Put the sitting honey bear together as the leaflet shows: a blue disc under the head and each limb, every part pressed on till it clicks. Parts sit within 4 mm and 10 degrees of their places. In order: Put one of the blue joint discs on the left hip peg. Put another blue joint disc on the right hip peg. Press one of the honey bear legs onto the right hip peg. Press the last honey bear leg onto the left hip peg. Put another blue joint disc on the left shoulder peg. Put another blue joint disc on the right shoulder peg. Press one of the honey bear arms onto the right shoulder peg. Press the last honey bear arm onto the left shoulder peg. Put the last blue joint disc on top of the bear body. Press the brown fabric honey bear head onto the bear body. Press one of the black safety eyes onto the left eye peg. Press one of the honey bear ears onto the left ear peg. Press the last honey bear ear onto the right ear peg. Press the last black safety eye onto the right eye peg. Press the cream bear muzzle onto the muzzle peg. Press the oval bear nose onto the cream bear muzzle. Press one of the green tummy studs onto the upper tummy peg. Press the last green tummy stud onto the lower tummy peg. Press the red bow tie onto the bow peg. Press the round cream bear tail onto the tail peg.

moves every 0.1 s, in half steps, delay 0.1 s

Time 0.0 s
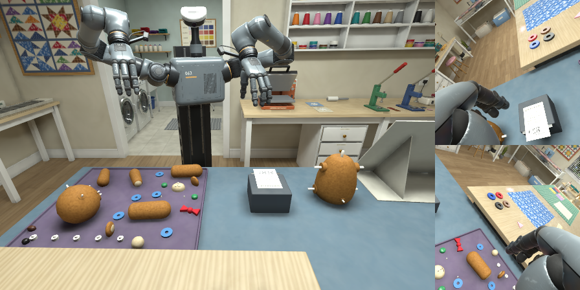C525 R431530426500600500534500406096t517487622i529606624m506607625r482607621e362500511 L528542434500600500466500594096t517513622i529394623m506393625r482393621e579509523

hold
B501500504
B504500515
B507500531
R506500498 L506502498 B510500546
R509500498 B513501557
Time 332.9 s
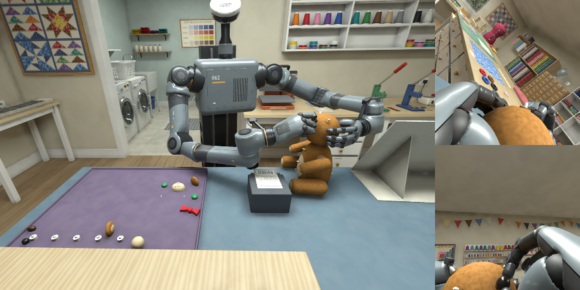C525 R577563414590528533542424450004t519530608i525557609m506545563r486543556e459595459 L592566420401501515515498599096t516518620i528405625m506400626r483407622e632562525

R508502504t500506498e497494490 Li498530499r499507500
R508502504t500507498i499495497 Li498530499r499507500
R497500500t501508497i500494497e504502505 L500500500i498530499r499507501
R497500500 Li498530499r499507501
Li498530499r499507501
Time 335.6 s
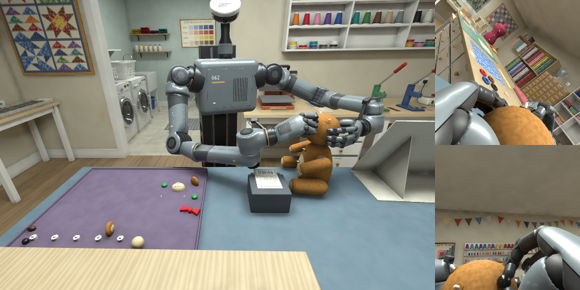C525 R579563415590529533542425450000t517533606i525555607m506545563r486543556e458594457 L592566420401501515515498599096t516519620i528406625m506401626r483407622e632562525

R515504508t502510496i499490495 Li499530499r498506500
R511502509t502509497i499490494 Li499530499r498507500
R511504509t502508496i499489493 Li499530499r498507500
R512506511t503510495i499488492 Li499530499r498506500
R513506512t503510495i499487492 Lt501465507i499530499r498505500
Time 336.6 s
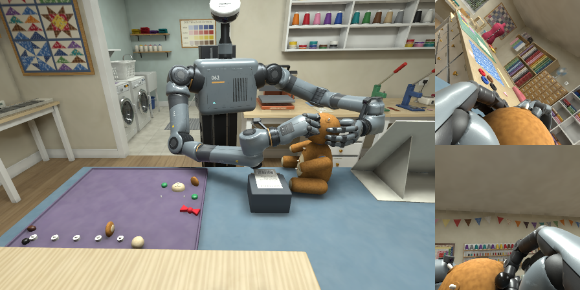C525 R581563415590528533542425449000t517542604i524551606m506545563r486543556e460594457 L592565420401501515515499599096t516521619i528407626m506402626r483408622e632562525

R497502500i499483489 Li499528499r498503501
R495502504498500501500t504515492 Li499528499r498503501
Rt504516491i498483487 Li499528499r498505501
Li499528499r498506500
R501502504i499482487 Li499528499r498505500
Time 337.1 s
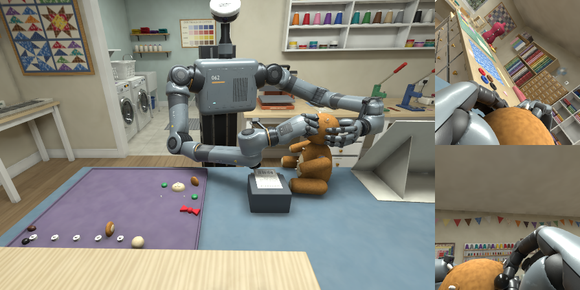C525 R580563415590528533542425449000t515543605i524549607m506545563r486543556e459594457 L591565420401501516516498599096t516520619i528407626m506402626r483408622e632562525

Li499528499r498505500
Rt506515491i499482487 Lt502464507i499528499r498506500
R500500500500500500500 Li499528499r498506500
Rt506515491i499482486 Li499528499r498506500
Li499528499r498505500
Rt507515491 Li499529499r498504500
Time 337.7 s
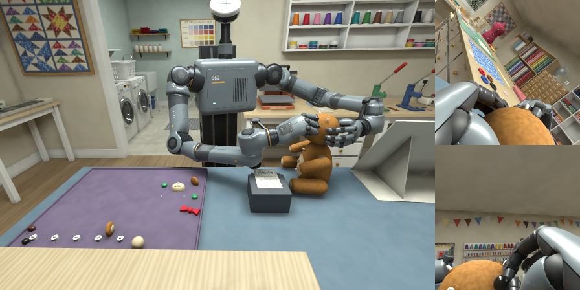C525 R580563414590528533542425449000t514545604i524547608m506545563r486543556e459594457 L591565420401501516516498599096t516520619i528407626m506402626r483408622e632562525

Rt507514492i499483485 Li499528499r498504500
Rt506511493i499485486 Li499528499r498504500
Li499529499r498504500
Rt504503497i499492492m500499502r500499502 Li499529499r497504500
Rt501489503i501509500m500500506r500497506 Li499529499r497503500
Rt499476505i502522502m500498508r500499506 Li499529499r497503500
Rt498476504i502523503m500500506r500498507 Li499529499m499515499r497503500
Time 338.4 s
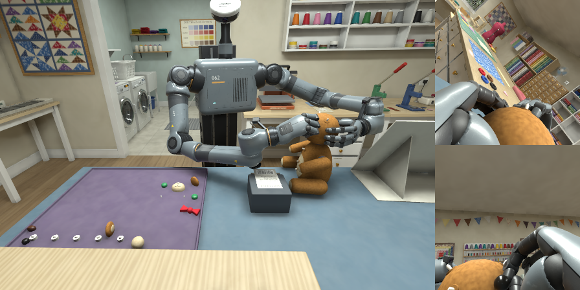C525 R580563414590528533542425449000t513546603i524550607m506544567r487541560e459594457 L592565420401501516516498599096t516520619i528407626m506402626r483408622e632562525

Rt502482503m500500506r500500506 Li499529499m499515499r497504501
Rt504490502i501505501r500499504 Li499529499m499515499r497504501
Rt505495501m500500503r500500502 Li499529499r498505500
Rt504497501i500499500 Li499529499m499515500r498506500
Rt503499500 Li499529499m499515500r498506500
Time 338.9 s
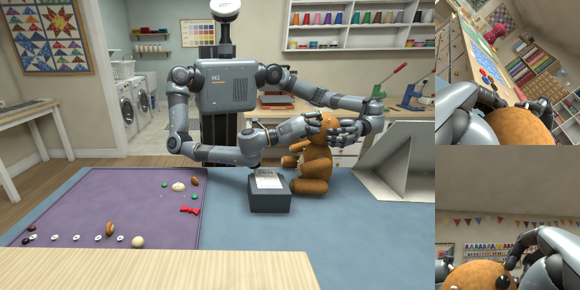C525 R580563414590528533542425449016t516524607i526569610m506544574r487540566e459594457 L592566419401501515515498599096t516520619i528407626m506402626r483408622e632562525

Rt503500500i500499499 Li499529499m499515500r497504500
Li499529499r497504500
Rt501502501i500499500 Li499529499r497504500
Ri500499500 Li499529499r497504500
Li499529499r497504500
Rt499501502 Li499529499r497504500
Rt499501502 Li499529499r497504501
Rt498501501 Li499529499r497503501
Li499529499r497505500
R494500500498500501500 Li499529499r498506500
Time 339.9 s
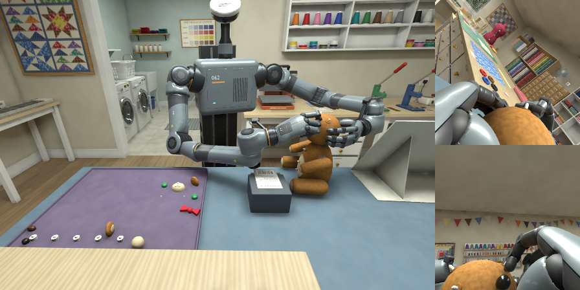C525 R579563415590528533542425449014t519525608i526567609m506544575r487540567e459594457 L592566419401501515515498599096t516520619i528407626m506402626r483408622e632562525

R482496497t498501501 Li499529499r498506500
R475494495t499500500 Li499529499r498505500
R475494492 Li499529499r497505500
R485494495 Li499529499r497505500
R494498500 Li499529499r497504500
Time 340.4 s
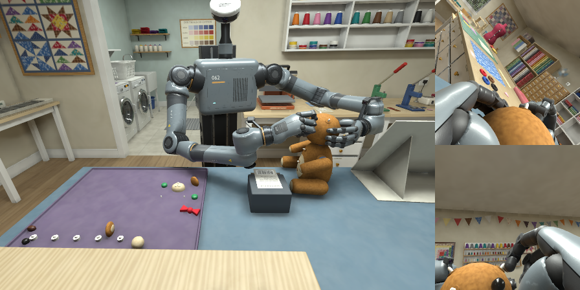C525 R575562414590529533543425450013t517526608i526567609m506544575r487540567e455594456 L592566419401501515514498599096t516520619i528407626m506402626r483408622e632562525

Li499529499r497504500
Li499529499r497504500
Rt501502499i500498500 Li499529499r497504501
Rt500505499i499495500 Li499529499r497504501
Li499529499r497505500
R500500500t500503500i500495500 Li499529499r498506500
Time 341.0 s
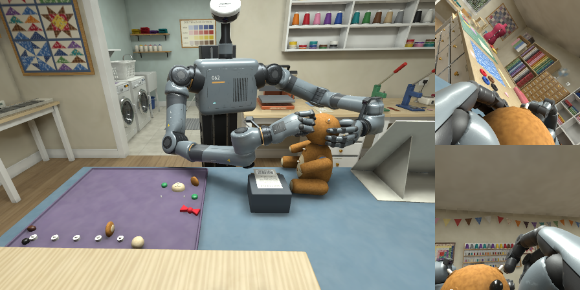C525 R574562413590529533543425450009t517528607i526564609m506544575r487540567e454594456 L592566419401501515515498599096t516520619i528407626m506402626r483408622e632562525

Ri499495500 Li499529499r498506500
Rt500501500i499495500 Li499529499r497505500
Rt500502500i499495500 Li499529499r497505500
Rt500503500i499495500 Li499529499r497505500
Rt500504500i499495500 Li499529499r497504500
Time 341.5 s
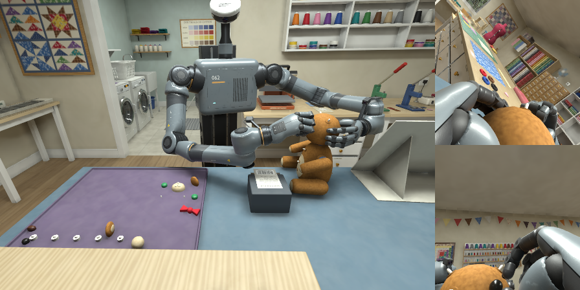C525 R574562413590529533543425450002t517532608i525557609m506544575r487540567e454594456 L592566419401501515515498599096t516520619i528407626m506402626r483408622e632562525

Rt500504500i499495500 Li499529499r497504500
Rt500504500 Li499529499r497504500
Rt500504500 Li499529499r497504501
Rt500504500 Li499529499r497504501
Rt500504500i500499500 Li499529499r497505501
Rt500505500 Li499529499r498506500
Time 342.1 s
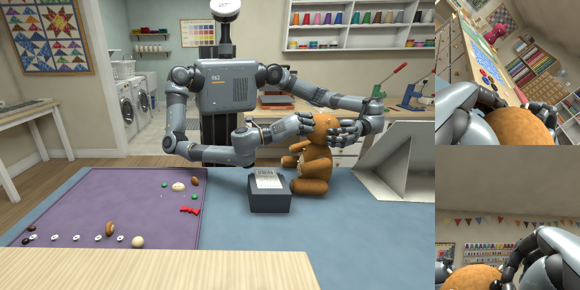C525 R574562413590529533543425450000t517538608i524551609m506544575r487540567e454594456 L592566419401501515515498599096t516520619i528407626m506402626r483408622e632562525

Rt501506497i499493496m500500499r500500499 Li499529499r497505500
Rt502511493i499489492m500500497r500500497 Li499529499r497505500
Rt501505497i499494496 Li499529499r498506500
Rt501501499i500499499m500500497r500500497 Li499529499r498506500
Rt501500500m500500497r500500497 Li499529499r498506500
Ri500499499m500500497r500500497 Li499529499r497505500
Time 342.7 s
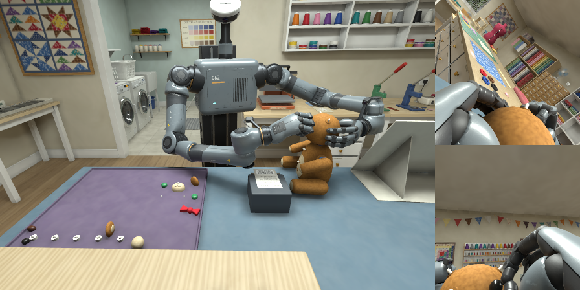C525 R574562413590529533543425450000t516540607i524550609m506544571r487540563e454594456 L592566419401501515515498599096t516520619i528407626m506402626r483408622e632562525

Rt501501499i500499499m500500497r500501498 Li499529499r497505500
Li499529499r497505500
Rm500500499 Li499529499r497504500
Rm500500501 Li499529499r497504500
Rm500500501 Li499529499r497504500
R500496503 Li499529499r497504501
R500492503 Li499529499r497504501
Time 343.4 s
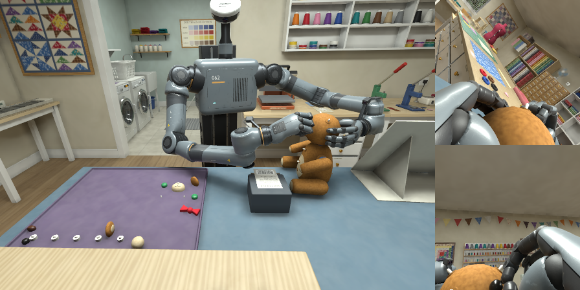C525 R574562413590529533543425450000t517540607i524550609m506544569r487541561e454594456 L592566419401501515515498599096t516520619i528407626m506402626r483408622e632562525

R503492503 Li499529499r497505500
R504496505 Li499529499r497506500
R507500505 Li499529499r497506500
R508500504r500500501 Li499529499r497505500
R508500504 Li499529499r497505500
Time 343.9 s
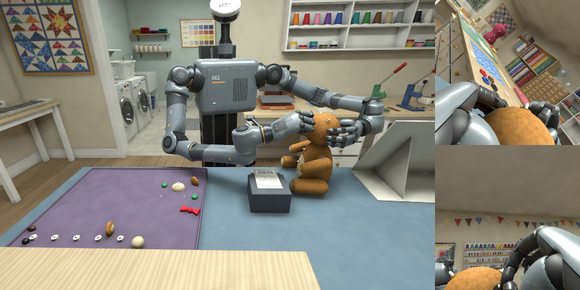C525 R575561414590529533543425450000t517540607i524550609m506544569r487541561e454593456 L592566419401501515515498599096t516520619i528407626m506402626r483408622e632562525

R508502504 Li499529499r497505500
R500500500t501506497i499494496 Li499529499r497504500
Rt503516491i499485488 Li499529499r497504500
Rt505524483i498478479m500500498r500500498 Li499529499r497504500
Rm500500497r500500497 Li499529499r497504501
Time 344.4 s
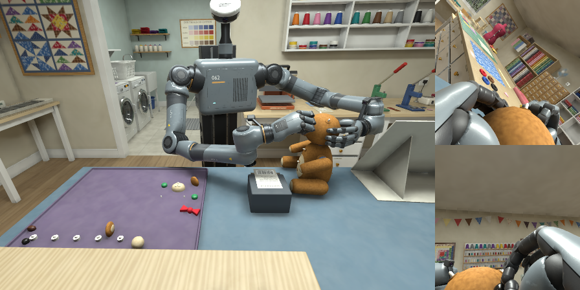C525 R576561414590529533543425450000t515542605i524549608m506544569r487541561e455593455 L592566419401501515515498599096t516520619i528407626m506402626r483408622e632562525

R498500501t506518487i499483484 Li499529499r497504501
Rt502488507i501513509m500501500r500501500 Li499529499r497505500
Ri501515510m500500504r500500503 Li499529499r497506500
R501500502t501488507m500499506r500499505 Li499529499r497506500
R508502504t501490505i501510505m500499506r500499505 Li499529499r497505500
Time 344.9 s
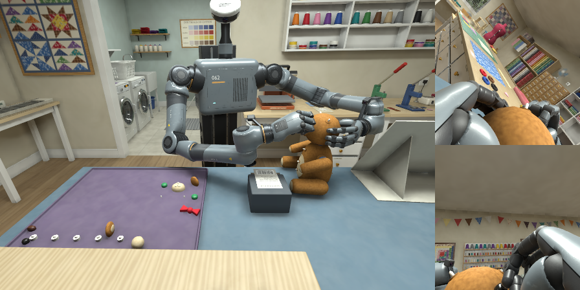C525 R576561414590529533543425450000t514548602i524545605m506544569r487541561e455593455 L592566419401501515515498599096t516520619i528407626m506402626r483408622e632562525

R516504507m500500504r500499504 Li499529499r497505500
R518506509t502500499i500500499m500500497r500500497 Li499529499r497504500
R519508510t503506497i499494497m500500497r500500497 Li499529499r497503500
Rt506517490i499485489m500500497 Li499529499m499515499r497503500
Rt508521486i499482486m500500497r500500497 Li499529499m499515499r497504500
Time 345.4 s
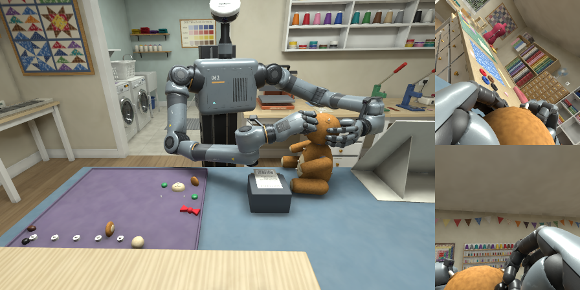C525 R578561415590529533542425450000t513544603i524548603m506544570r487540562e456594456 L592565420401501515515498599096t516520619i528407626m506402626r483408622e632562525

R512510508t508520487i499483488 Li499529499r497504501
R512510508t507514492i499485492m500500497 Li499529499m499515500r497503501
Rt503488508i501510511m500500497r500501499 Li499529499m499515500r497503501
Rt503489508m500500501r500501502 Li499529499m499515500r498506500
Rm500500505r500500504 Li499529499m499515500r497506500
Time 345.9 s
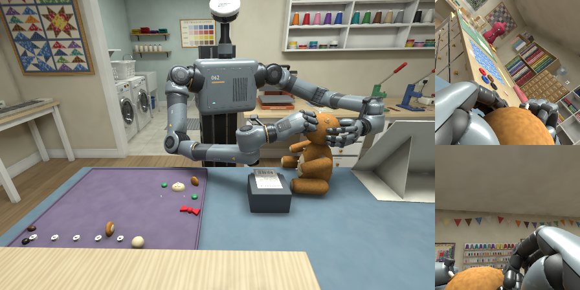C525 R578561415590529533543425450000t514549602i524542601m506544566r487541559e457593455 L592565420401501515515498599096t516520619i528407626m506402626r483408622e632561524

Rm500500507r500499506 Li499529499m499515500r497506500
R502502499t504494504i501507507 Li499529499m499515500r497505500
R498502501m500500503r500500503 Li499529499m499515500r497504500
R496502501m500500502r500500502 Li499529499m499515500r497505500
R487500500m500500502 Li499529499m499515500r497505500
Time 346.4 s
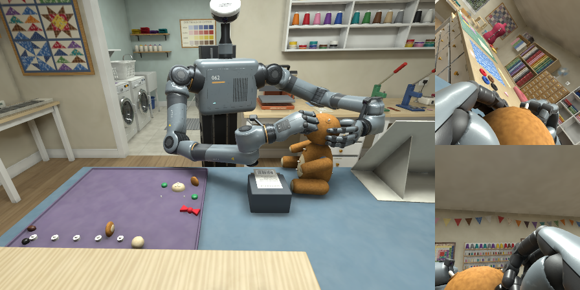C525 R577561415590529533543425450000t514548604i524544604m506544573r487540565e456593455 L592566420401501515515498599096t517520619i528407626m506402626r483408622e632562525

R482496497 L500500500i499529499m499515500r497505500
R478492493 Li499529499m499515500r497504500
R481494493 L499500498i499529499m499515500r497504500
R489496496 Li499529499r497504500
R496498498t503494503 Li499529499r497504500
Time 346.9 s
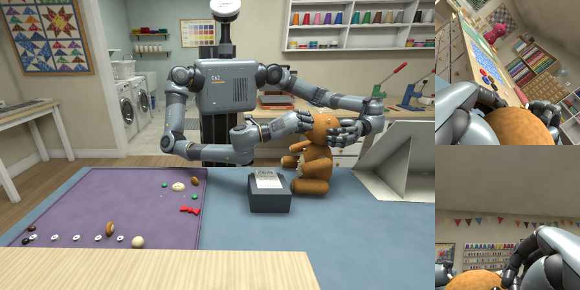C525 R573560414590529533543425450000t514548605i524544605m506544574r487540566e452593455 L592566419401501515515498599096t517520619i528407626m506402626r483408622e632562525

Ri501507504 Li499529499r497504500
Rt503493503i501508504 Lt500465507i499529499r497503500
Rt502493503 Li499529499r497503501
Li499529499r497503501
Rt502492502i501509504 Li499529499r497505500
Rt501492502 Li499529499r497506500
R500500500t501491503 L500500500i499529499r497505500
Ri501510505 Li499529499r497504500
Rt500491503 Li499529499r497504500
Ri501510505 Li499529499r497505500
R500500500t500493502i501507504 Li499529499r497504500
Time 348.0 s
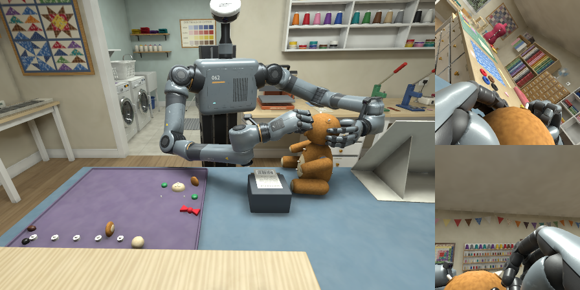C525 R573560413590529533543425450000t512544605i524550607m506544574r487540566e452593455 L592566419401501515515498599096t517520619i528407626m506402626r483408622e632561525

Rt501500500i500500501m500500499r500500499 Li499529499r497504500
Rt501498504i500503505m500500503 Li499529499r497504500
Rt501487512i502521515m500502519 Li499529499r497504500
Rt499466517i504542516m500523542 Li499529499r497503500
Rt502455511i504546507m500555544r500500501 Li499529499r497503500
Rt503462504i503530499m500553529 Li499529499r497503501
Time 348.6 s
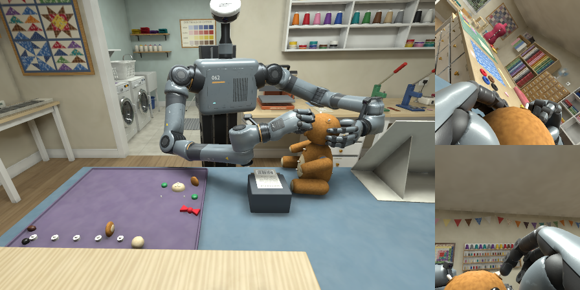C525 R573560413590529533543425450018t513526619i526575625m506547596r487540565e452593455 L592566419401501515515498599096t517520619i528407626m506402626r483408622e632561525

Rt503477498i501512497m500536508 Li499529499r497504501
Ri500505499m500517500 Li499529499r497505500
Rm500510499 Li499529499r497505500
Rm500506500 Li499529499r497506500
Rt501500500i500499500 Li499529499r497505500
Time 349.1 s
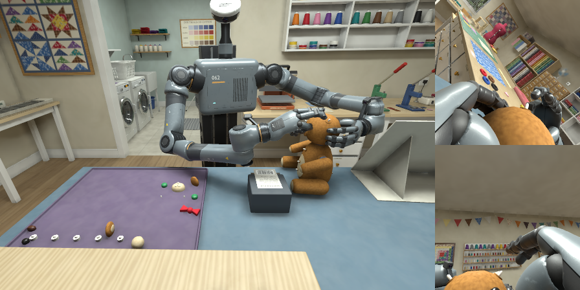C525 R573560413590529533543425450096t516488622i529607623m506603625r487540566e452593455 L592566419401501515515498599096t517520619i528407626m506402626r483408622e632561525

R488500495502504506500t501512502i499495501m500493500 Li499529499r497505500
R470496486506512513500t501517502i499490501m500488500 Li499529499r497504500
R456496482507518520500t500516501i499490500m500488500 Li499529499r497504500
R455500481508522525500t500512500i499493499m500488500e405430450 Li499529499r497504500
R459504482510524528500t500512500i499493499m500488500e401386432 Li499529499r497504500
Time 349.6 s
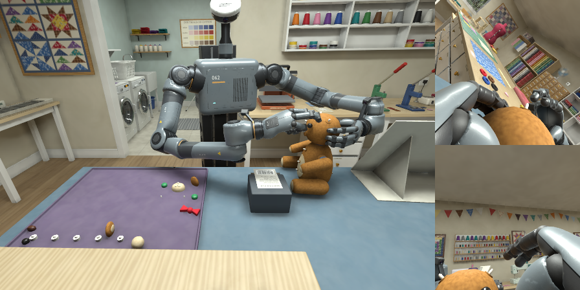C525 R569559411589534528545429445080t517500624i528596626m506598625r487540566e441587450 L592566419401501515515498599096t517520619i528407626m506402626r483408622e632562525

R466502487509522526500t500514500i499490500m500488500e403328417 Li499529499r497504500
R467502489508520522500t500508500i499489500m500488500e428296425 Li499529499r497504500
R465506483510520521500i499489500m500488500e456304451 Li499529499r497503500
R466508479510520521500t500502500i499490500m500495500e479336476 Li499529499r497503500
R468508480508522522500i500495500m500495500e494366492 Li499529499r497503501e500500500
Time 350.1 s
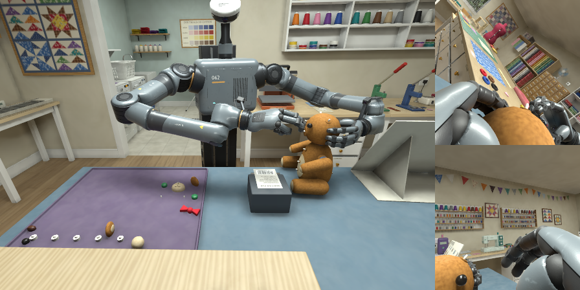C525 R557561407583554513546447429045t517517624i527580625m506578625r487540566e420544432 L592566419401501515515498599096t516520619i528407626m506402626r483408622e632561525

R459512480510528531500t500503500i500497500m500498500e498374504 Li499529499r497504501
R448518479514534538500i500497499e499374514 Li499529499r497505500
R439524481516538544500t499500500i500499500 Li499529499r497506500
R436528486517540548500t500501500 Li499529499r497506500
R433530489517542548500t500501500 Li499529499r497504500
